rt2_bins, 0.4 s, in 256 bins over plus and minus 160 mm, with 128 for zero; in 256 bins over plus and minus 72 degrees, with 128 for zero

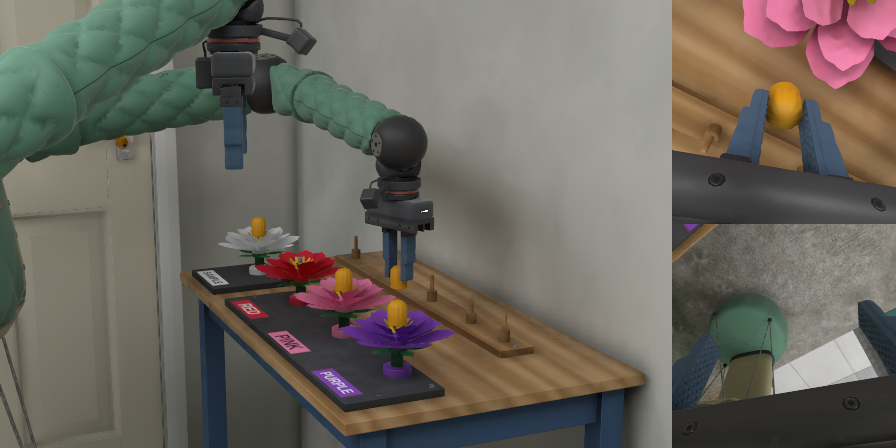R 547 -372 361, 0 0 -100, 0 -100 0, 110. L 784 20 104, 0 0 -100, -63 78 0, 26. Camera 612 -1721 565, 4 98 -21, 100 -4 -1

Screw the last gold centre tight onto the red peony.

0 128 128 128 128 128 128 0 116 139 142 128 128 183 217
